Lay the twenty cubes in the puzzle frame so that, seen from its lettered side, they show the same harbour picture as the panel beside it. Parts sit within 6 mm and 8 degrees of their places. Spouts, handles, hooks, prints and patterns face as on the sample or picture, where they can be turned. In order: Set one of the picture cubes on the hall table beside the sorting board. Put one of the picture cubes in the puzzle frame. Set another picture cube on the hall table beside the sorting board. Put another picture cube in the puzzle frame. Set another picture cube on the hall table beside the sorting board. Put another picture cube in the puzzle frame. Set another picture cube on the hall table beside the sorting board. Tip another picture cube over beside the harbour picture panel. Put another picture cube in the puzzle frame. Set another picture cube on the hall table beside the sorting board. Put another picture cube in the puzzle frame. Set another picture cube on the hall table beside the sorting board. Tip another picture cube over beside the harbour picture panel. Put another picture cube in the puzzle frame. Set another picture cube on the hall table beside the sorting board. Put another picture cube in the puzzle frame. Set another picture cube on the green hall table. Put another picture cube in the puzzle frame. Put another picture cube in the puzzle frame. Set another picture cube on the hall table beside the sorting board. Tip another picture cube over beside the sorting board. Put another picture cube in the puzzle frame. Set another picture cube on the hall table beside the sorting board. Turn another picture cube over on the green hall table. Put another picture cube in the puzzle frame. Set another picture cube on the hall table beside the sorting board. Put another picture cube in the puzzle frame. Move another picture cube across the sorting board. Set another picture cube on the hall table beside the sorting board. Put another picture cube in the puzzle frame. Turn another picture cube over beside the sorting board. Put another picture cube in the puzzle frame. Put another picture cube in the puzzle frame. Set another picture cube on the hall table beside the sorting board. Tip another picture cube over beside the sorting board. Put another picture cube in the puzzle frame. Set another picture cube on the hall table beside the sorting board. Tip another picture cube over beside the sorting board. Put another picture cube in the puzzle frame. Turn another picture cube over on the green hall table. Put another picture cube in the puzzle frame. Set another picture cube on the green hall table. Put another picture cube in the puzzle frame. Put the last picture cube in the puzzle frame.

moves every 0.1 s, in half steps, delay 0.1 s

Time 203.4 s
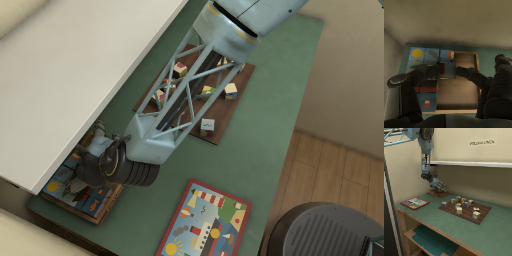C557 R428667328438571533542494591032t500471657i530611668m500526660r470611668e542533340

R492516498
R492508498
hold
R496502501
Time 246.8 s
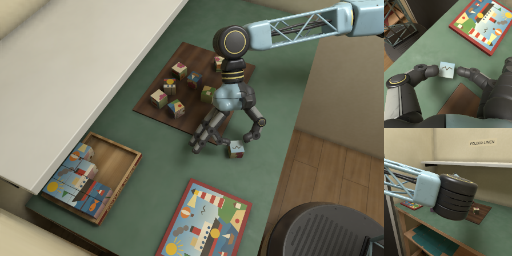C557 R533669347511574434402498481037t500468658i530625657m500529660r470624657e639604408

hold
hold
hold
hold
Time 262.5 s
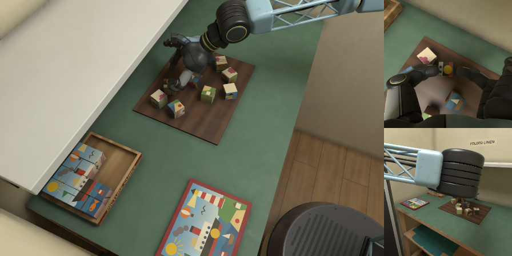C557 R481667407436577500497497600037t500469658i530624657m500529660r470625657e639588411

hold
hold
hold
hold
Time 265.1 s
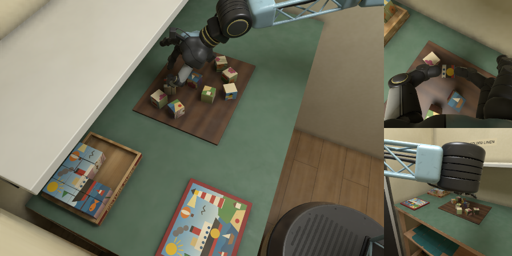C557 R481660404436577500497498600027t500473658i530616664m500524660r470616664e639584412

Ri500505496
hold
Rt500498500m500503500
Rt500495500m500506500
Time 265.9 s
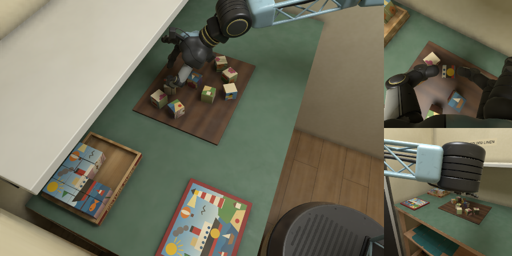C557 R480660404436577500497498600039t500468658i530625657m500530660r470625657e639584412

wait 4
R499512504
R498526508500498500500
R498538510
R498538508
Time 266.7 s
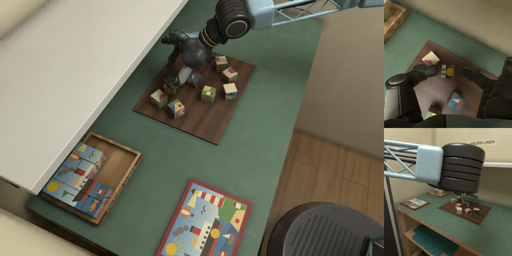C557 R480662405436577499496498600039t500467658i530625657m500530660r470625657e638585412

R500526502
hold
hold
hold
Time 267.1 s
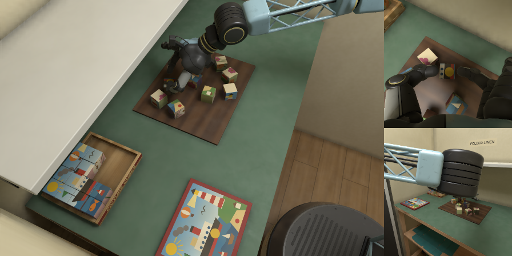C557 R480668406436577499496498600039t500467658i530625657m500530660r470625657e637588411

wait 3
R500510500502502500500e500514498
R500520502
R500524500500502500500
R500520500t500503500m500498500
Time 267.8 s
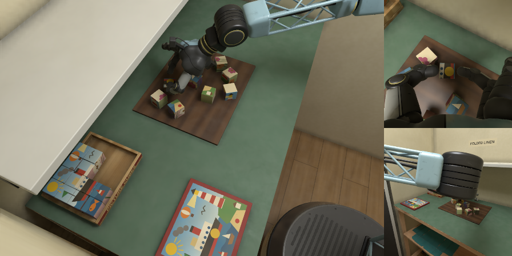C557 R480669406436577500497497600039t500467658i530625657m500530660r470625657e637590411

R500514498t500506500m500495500
R500508500
Rt500499500m500499500
R500502500t500500499i500497503m500498499r500498502
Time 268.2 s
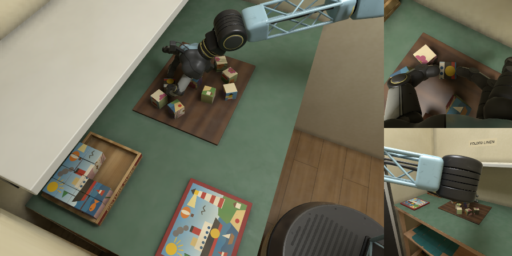C557 R480672406436577500497498600032t500471658i530625657m500527660r470625657e637591411

Ri500493506r500495504
Rt500502499r500494505
Rm500498499r500495504
R500500500i500495504r500494505
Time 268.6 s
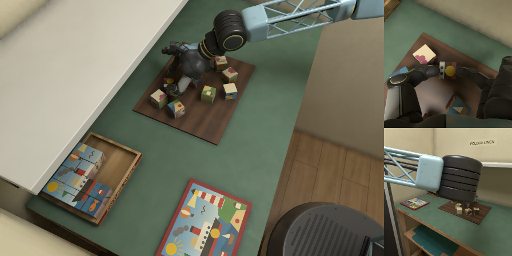C557 R480673406436577500497498600032t500471657i530621660m500527660r470622660e637592411

Ri500495504m500497499r500494505
hold
R500498500r500498501
R500496500r500501499
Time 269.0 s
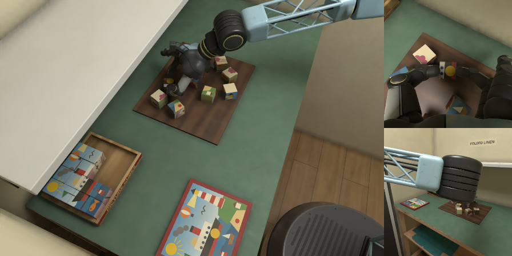C557 R480673406436577500497498600032t500471657i530614666m500527659r470615666e637591411

R500494500
R500486500r500498501
R500474500
R501450494500502500500e509476504
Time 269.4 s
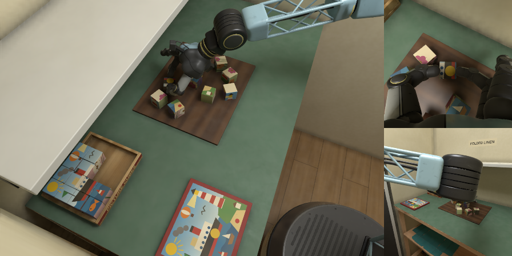C557 R480671406436577500497498600032t500471657i530613666m500526659r470615665e637591411

R505424487t500502500r500498501e509462506
R513426462500508500500e517464506
R523456427500514500500e516482504
R533492395500520500500e513518499
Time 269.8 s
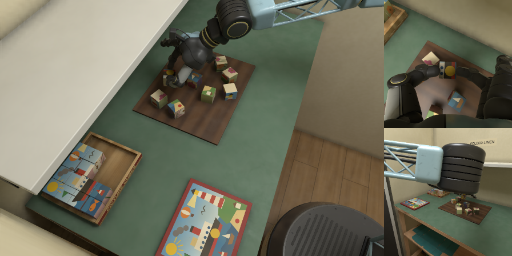C557 R481659404436576502500498600032t500471658i530613666m500526659r470611667e639584412

R538506381500524500500e507540496
R541510376500526500500e496556491
R542512374498526500500e484560488
R540514372498526500500e469564485
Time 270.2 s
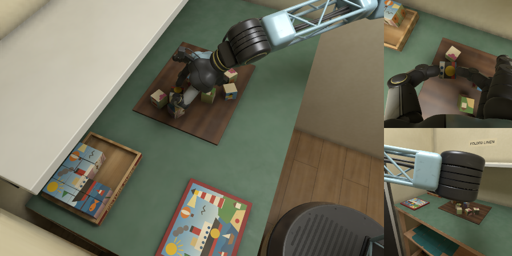C557 R489658382437576512516497599032t500471658i530613666m500526659r470610668e641590411

R540514372500528500500e453564481
R537520377500526500500e439550480
R531542401500520498500e436526483
R523564429500514498500e445510489
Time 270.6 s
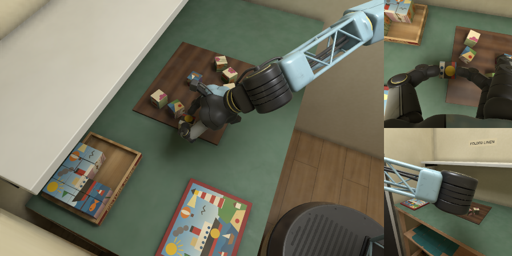C557 R497661357439576523534498594032t500471658i530613666m500526659r470610668e634602408

R511566463e462496495
R503552486e482502496
R502530500e497504497
R502518500e500506498
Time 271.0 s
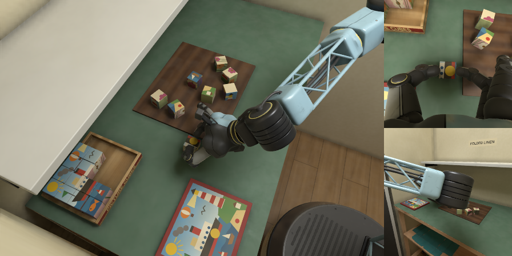C557 R500672348441576528540497592032t500471658i530613666m500526659r470610668e626604406

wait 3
Rm500498500
Rt500501500m500499500
Rt500499500m500501500
R500498500
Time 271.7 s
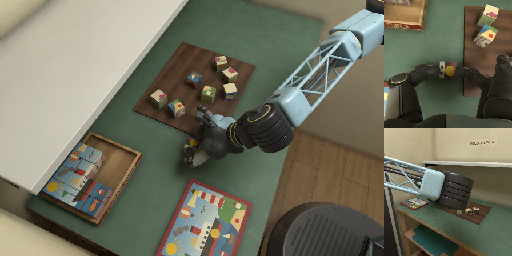C557 R500674348442576527540498592032t500471658i530613666m500527660r470610668e626604406

R500484500t500498500m500502500
R500468500499498498500t500498500m500502500
R506464499495482485500t500496500i500505496m500503500r500506496
R511472496492464473500t500497500i500508494m500503500r500510493
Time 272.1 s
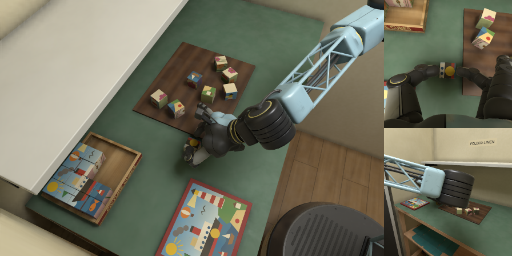C557 R500670348442577526538498592035t500470658i530613666m500528660r470611668e626602407

R513480497492450465500i500509493r500511492
R516490493492444463500i500507494r500508493e489390512
R512494494495440468500r500505496e483402504
R507498496497438477500i500502498r500503497e487426501
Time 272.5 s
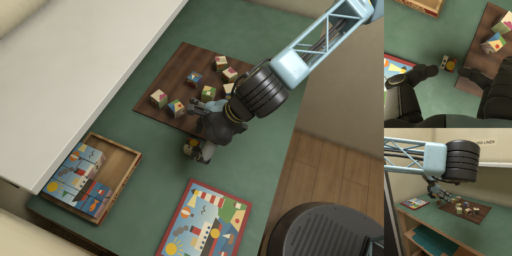C557 R504668346456590505505497600040t500467658i530622659m500531660r470621659e625582410

R504498499500436484500i500504497r500502498
R502500499500438490500r500501499
R500500500500442498500i500503497e487436495
R498500501498444501500i500501499e491436496
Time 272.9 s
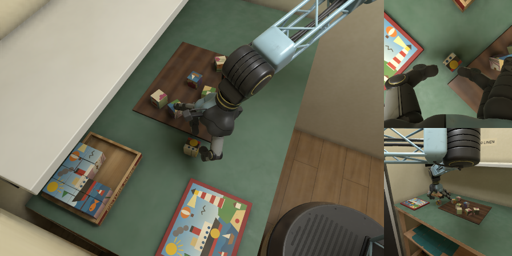C557 R505668345467594489462498593041t500467658i530624657m500531660r470624657e623569410

R495498505494448507500
R492500506489452512500
R494502507487454513500
R492500508486454515500e539574509
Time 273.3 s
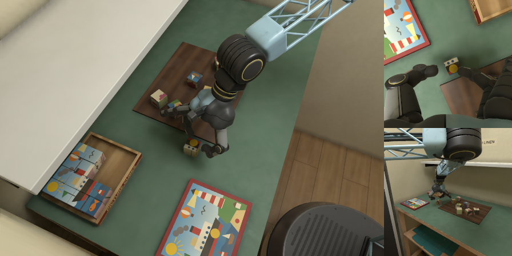C557 R504667346468591473433498574041t500467658i530625657m500531660r470625657e623563410

R488500507482458516500e536600504
R489504510477460517500
R489506510476464515500
R490514508481468512500e500572492
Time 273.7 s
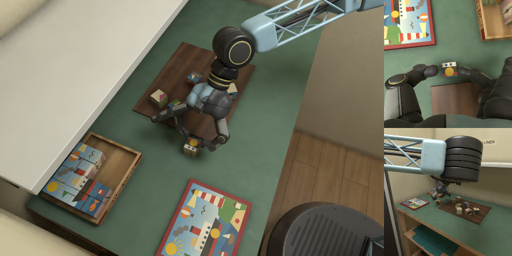C557 R502667347469582452414498551041t500467658i530625657m500531660r470625657e630580411

R491514504486478509500
hold
R500502500498498501500
hold
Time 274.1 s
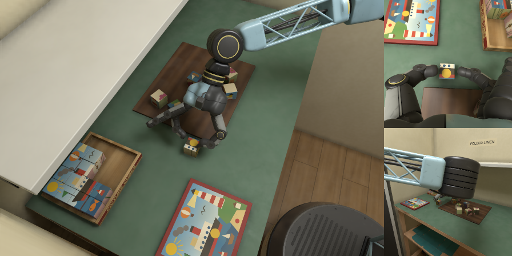C557 R500669347472576442408497540041t500467658i530625657m500531660r470625657e631592410

hold
hold
hold
hold
R500510500
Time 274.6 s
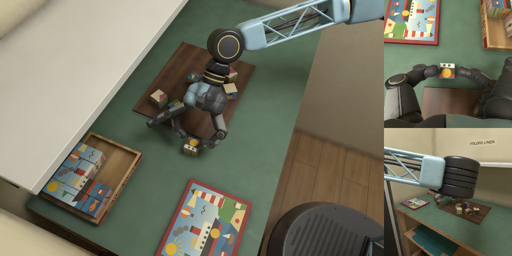C557 R500669347472576442408497540041t500467658i530625657m500531660r470625657e631592410

R498520500500498498500
R498524500
R498520500t500502500m500499500
R502514500t500506500m500495500
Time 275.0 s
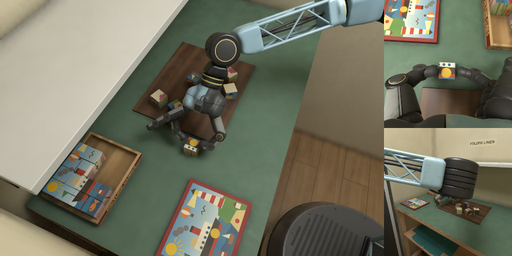C557 R500672347474577442408498539041t500467658i530625657m500531660r470625657e629593409

R502508500
R500504500m500495500
Rt500498500m500499500
Rt500499499i500497502m500497499r500497503
R500498500i500493506r500493506
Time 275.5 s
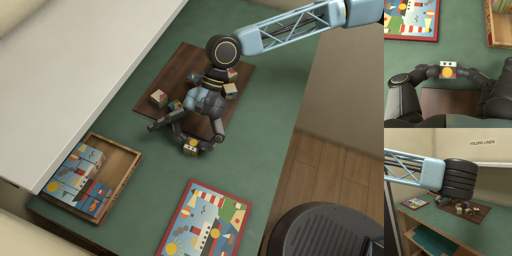C557 R500674347473577442408498539033t500470658i530625657m500527660r470625657e629594409

Rt500502499i500493506
R500496500i500493505r500494505
R500496500i500493505m500498500r500494504
R500490500i500494504r500494504
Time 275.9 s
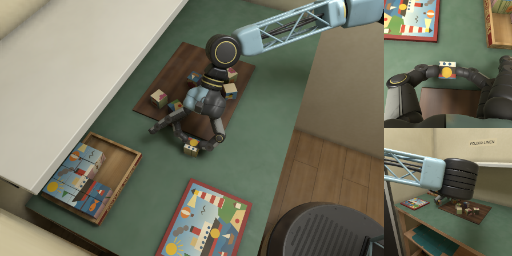C557 R500674347474577442408498539032t500470657i530616664m500526660r470618663e629593409

R500478500i500496503m500497499e506496501
R500462498500502500500t500502500r500496503
R506438485500512500500
R512424474500524500500i500499501e536438514
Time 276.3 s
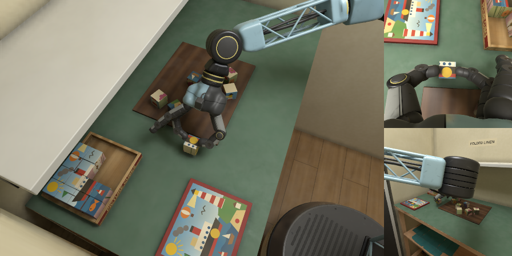C557 R500669347473577442409498540032t500470658i530611667m500526660r470612667e630592410

R514442466500532502500
R512476466500534502500
R508498465500534500500
R508498465500534500500
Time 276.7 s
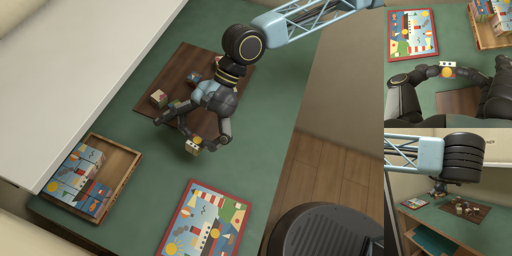C557 R502660341460577450420497559032t500471658i530611668m500526660r470610668e636580412

R504498464500534502500e492436500
R494498472498534501500e481450495
R481498475498532501500e480484497
R476498480500532500500e484530498
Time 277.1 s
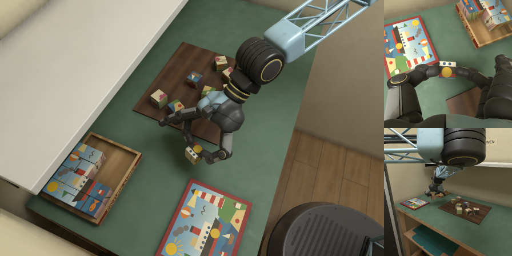C557 R502660335449577460436497577032t500471658i530611668m500526660r470610668e634567412

R473496482500532500500
R471502483500534500500e488580497
R451496482500540502500e468594488
R432498482500546500500
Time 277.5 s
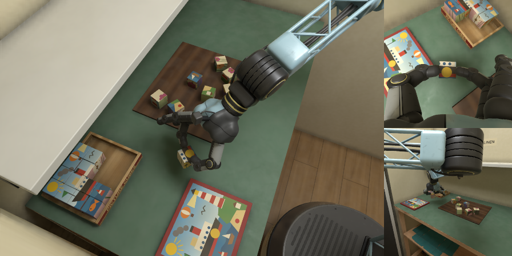C557 R496659332442577473455497589032t500471658i530611668m500526660r470610668e631574412

R416498482502552500500
R404500480502552500500
R391500481501554502500
R383500483501552502500
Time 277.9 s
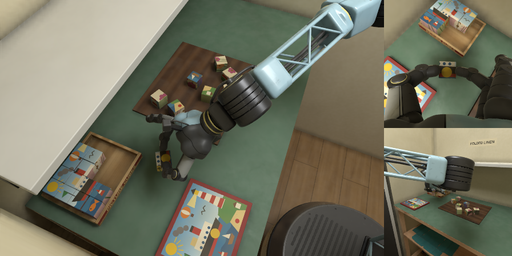C557 R479658328436577494487497599032t500471658i530611668m500526660r470610668e616591406

R379504482502550500500
R378504484502546500500
R380504485502544500500e366522413
R386504486502540500500e379520410
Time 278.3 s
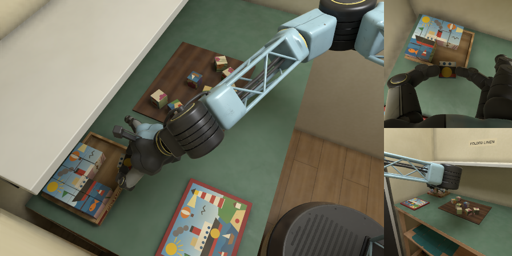C557 R455659326438577515520497598032t500471658i530611668m500526660r470610668e589599393

R409504487502532500500e407526421
R436502491502522500500e438522440
R470502497502512500500
hold
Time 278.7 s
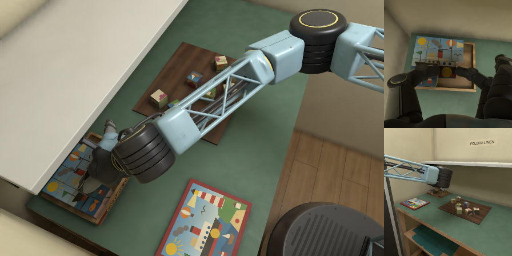C557 R438659324442577528539496592032t500471658i530611668m500526660r470610668e570603378

hold
hold
hold
hold
hold
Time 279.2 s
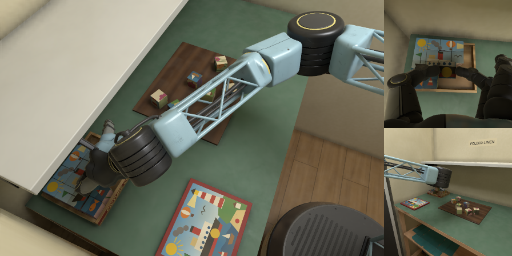C557 R438660324442576529540496592032t500471658i530611668m500526660r470610668e568604376

R498506500500502500500
R496512499
R498520500
R500524502
R498532501
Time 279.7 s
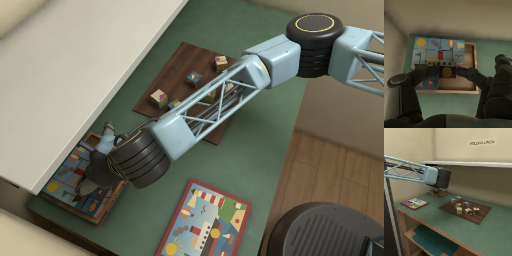C557 R437662324442576529540496591032t500471658i530611668m500526660r470610668e568605376

R496538499
R495536497
R495526497
R492514498
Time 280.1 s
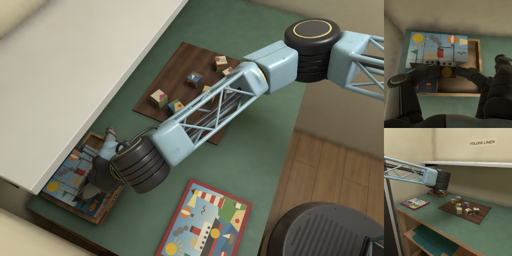C557 R436669324443576529540496591032t500471658i530611668m500526660r470610668e568607374

R490508498
hold
hold
hold
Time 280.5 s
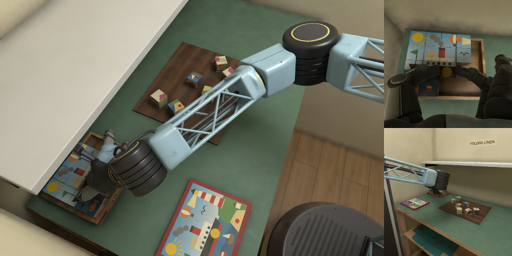C557 R435671323442576529541496591032t500471658i530611668m500526660r470610668e567608373

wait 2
Rm500498500
Rt500499500m500499500
Rm500501500
R500498500
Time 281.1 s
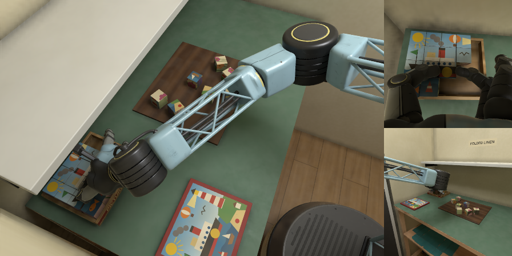C557 R435671323442576529540496591032t500471658i530611668m500526660r470610668e567608373

R500484500t500498500m500502500e498498500
R506468501499498498500t500497500m500502500e504488509
R539458509496486491500i500507495m500503500r500507495e530476538
R575458522492474480500i500510492r500510492e559466565
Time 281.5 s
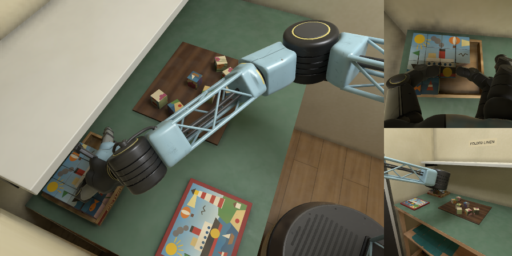C557 R436667323443577528539496592035t500469658i530611668m500528660r470610668e567607374

R608472531492462472500i500511491m500502500r500511491e582462581
R622486532492456465500i500508493r500509493e587460578
R630496532495452462500i500505496e588460572
R629496538496450462500i500503498r500503498e582456562
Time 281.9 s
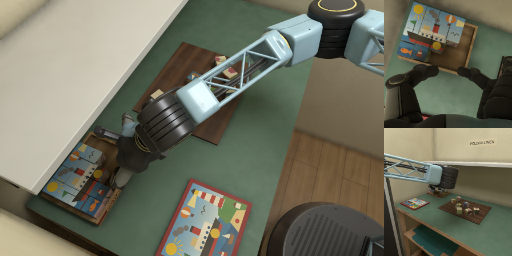C557 R457662328454588511513495599039t500468657i530622659m500530660r470623658e581600388

R624496551500444465500i500502499e581456556
R617496564503438468500e584454552
R608496576504436472500e584460546
R596496584505436477500e577462538
